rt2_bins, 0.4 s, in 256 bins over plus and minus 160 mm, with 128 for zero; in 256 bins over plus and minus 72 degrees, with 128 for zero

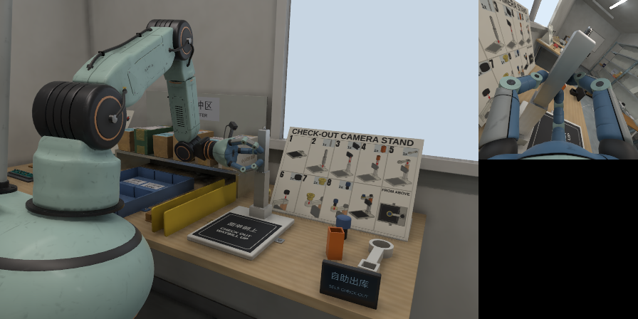R 457 -125 206, 9 -100 2, -100 -9 2, 27, tips 0 -27 147, 15 11 144, -16 11 144. Base. Camera -420 -565 420, 84 49 -23, 51 -86 3

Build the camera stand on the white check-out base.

0 128 128 136 128 128 128 226 128 125 129 133 130 130 125 130 129 128 128 128
